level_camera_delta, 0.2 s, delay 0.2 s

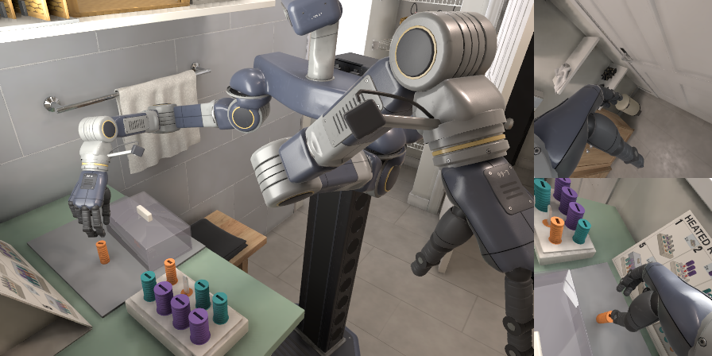R -389 599 748, 0 100 0, -3 0 -100, 32, tips 14 23 124, 24 70 125, 6 71 125, -10 40 66, -22 39 60. L 194 281 243, 1 100 0, -43 0 90, 96, tips 15 12 123, 21 -106 124, 4 -106 125, -13 -107 122, -28 -104 102. Base. Camera 736, 1 51 86, 100 -3 0

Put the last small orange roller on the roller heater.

R478540511500495500500t500500500i500500500m500500500r500500500l500500500 L500500500 B500500500
